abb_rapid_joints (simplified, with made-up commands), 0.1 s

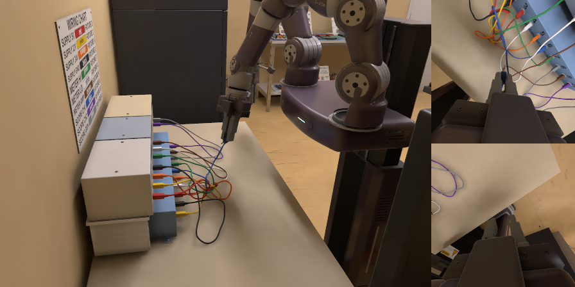R joints 68 29 10 132 -164 -18 125, 170 -413 962, 3 17 -98, -48 -86 -16, 30. L joints -48 13 46 92 -32 32 115, 345 -33 974, 21 18 -96, 65 -76 0, 11. Torso joints 781. Base. Camera 551 933 1415, -15 -89 -43, -99 16 1
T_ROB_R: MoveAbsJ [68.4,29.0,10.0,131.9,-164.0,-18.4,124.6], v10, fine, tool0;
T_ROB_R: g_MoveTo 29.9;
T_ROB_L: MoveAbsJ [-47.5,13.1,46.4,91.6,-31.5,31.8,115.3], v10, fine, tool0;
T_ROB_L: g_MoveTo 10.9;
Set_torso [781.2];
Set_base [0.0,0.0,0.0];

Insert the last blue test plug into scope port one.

T_ROB_R: MoveAbsJ [68.4,29.0,10.0,131.8,-164.0,-18.4,124.6], v10, fine, tool0;
T_ROB_L: MoveAbsJ [-48.2,17.8,41.9,86.7,-30.3,33.0,104.7], v300, fine, tool0;
T_ROB_L: g_MoveTo 0.0;
Set_base [0.2,0.0,0.0];
